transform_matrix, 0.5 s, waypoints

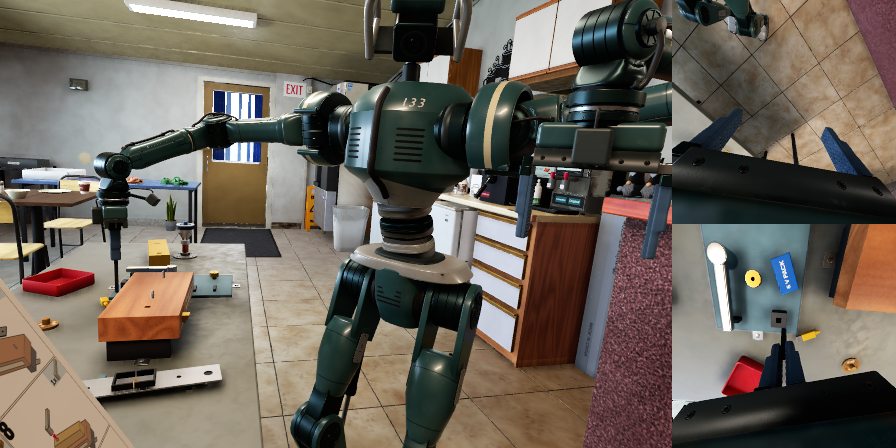R 421 -530 104, 0 0 -100, 35 94 0, 6. L 328 392 301, 0 0 -100, 0 100 0, 110. Base. Camera 843 443 373, -78 -60 -17, -61 79 7
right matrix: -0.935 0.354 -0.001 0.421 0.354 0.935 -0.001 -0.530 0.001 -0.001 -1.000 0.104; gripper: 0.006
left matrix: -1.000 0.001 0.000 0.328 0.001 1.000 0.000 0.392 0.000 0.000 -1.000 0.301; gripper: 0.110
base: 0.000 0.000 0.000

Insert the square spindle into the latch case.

right matrix: -0.935 0.354 0.002 0.427 0.354 0.935 -0.001 -0.506 -0.002 0.000 -1.000 0.183; gripper: 0.000
left matrix: -1.000 0.001 0.000 0.327 0.001 1.000 0.000 0.392 0.000 0.000 -1.000 0.302
